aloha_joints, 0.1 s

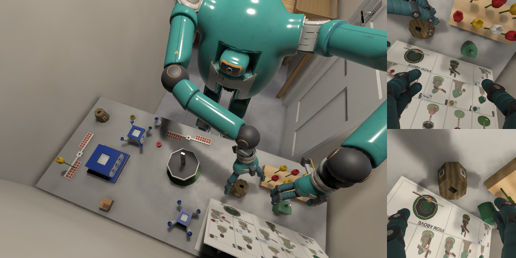R joints 93 10 -73 65 69 -66 -56, 533 177 119, 31 28 -91, -67 74 0, 126, tips 0 -75 146, 12 74 147, -12 73 147. L joints 124 66 -123 85 116 -61 -45, 564 304 229, 19 2 -98, -24 97 -3, 94, tips 0 56 145, 12 -55 147, -12 -55 147. Torso joints 480. Base. Camera 737 25 832, -44 -13 -89, -34 94 3
[2.161, 1.146, -2.144, 1.484, 2.026, -1.064, -0.778, 0.74, 0.000, 0.056, 0.145, 0.012, -0.055, 0.147, -0.012, -0.055, 0.147, 1.624, 0.180, -1.270, 1.140, 1.202, -1.157, -0.979, 1.00, 0.000, -0.075, 0.146, 0.012, 0.074, 0.147, -0.012, 0.073, 0.147, 0.480, 0.000, 0.000, 0.000]

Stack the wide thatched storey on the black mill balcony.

[2.161, 1.146, -2.144, 1.485, 2.026, -1.063, -0.777, 0.75, 0.000, 0.056, 0.145, 0.012, -0.055, 0.147, -0.012, -0.055, 0.147, 1.616, 0.152, -1.282, 1.110, 1.179, -1.147, -0.949, 1.00, 0.000, -0.075, 0.146, 0.012, 0.073, 0.147, -0.012, 0.073, 0.147, 0.480, 0.000, 0.000, 0.000]
